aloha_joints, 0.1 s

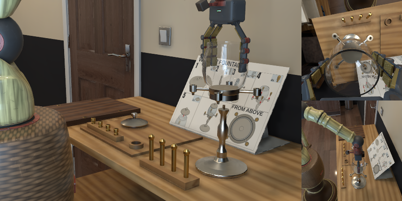R joints 0 12 21 89 0 57 -15, 619 5 292, 1 0 -100, -27 96 0, 122. Torso joints 266. Camera 158 -968 446, 24 94 -23, 97 -25 0
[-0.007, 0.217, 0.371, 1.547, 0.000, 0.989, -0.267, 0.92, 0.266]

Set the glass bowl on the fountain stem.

[-0.005, 0.220, 0.372, 1.546, 0.000, 0.986, -0.269, 0.86, 0.266]
